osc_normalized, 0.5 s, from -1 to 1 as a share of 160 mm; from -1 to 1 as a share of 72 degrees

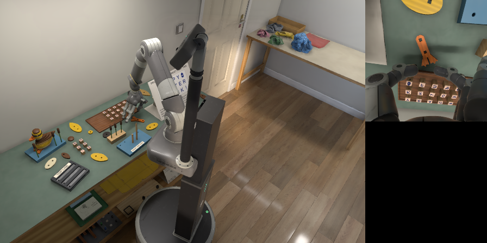R 501 -276 894, 1 2 -100, 18 98 2, 32, tips 0 -29 158, 30 122 159, 0 27 160, -30 91 178. Base. Camera -350 1008 2202, 26 -70 -67, -90 -42 8

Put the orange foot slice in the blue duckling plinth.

[0.043, 0.062, 0.049, -0.005, 0.004, -0.455, 0.58, 0.000, 0.000, 0.000, 0.000, 0.000, 0.000, 0.000, 0.000, 0.000, 0.000, 0.000, 0.000, 0.000, 0.000, 0.000]
